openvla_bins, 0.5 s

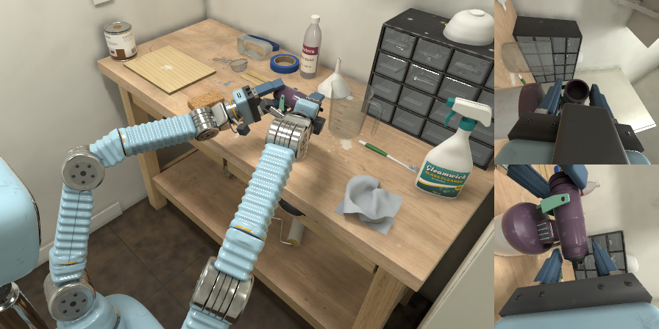R 168 -140 953, 39 -39 83, 22 -84 -49, 58. L 90 -193 1012, 93 -38 -1, -23 -54 -81, 54. Camera 731, 0 -73 -68

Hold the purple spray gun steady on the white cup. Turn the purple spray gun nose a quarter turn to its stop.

128 128 128 128 128 128 100 129 128 128 128 128 128 104
